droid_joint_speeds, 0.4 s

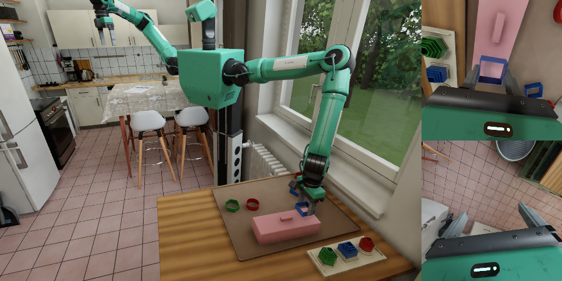R joints 5 128 23 103 -45 104 -154, 397 -419 709, 0 0 -100, 0 100 0, 110. L joints 2 104 -62 98 -76 30 -44, 260 687 114, -1 -1 -100, -57 -82 1, 51. Torso joints 853. Base. Camera 996 850 757, -66 -60 -45, -66 75 -2

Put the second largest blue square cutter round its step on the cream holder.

[0.00, 0.00, 0.00, 0.00, 0.00, 0.00, 0.00, 0.00, 0.18, -0.28, 0.07, -0.86, 0.52, 0.46, -0.86, 0.59, 0.000, 0.000, 0.000, 0.000]
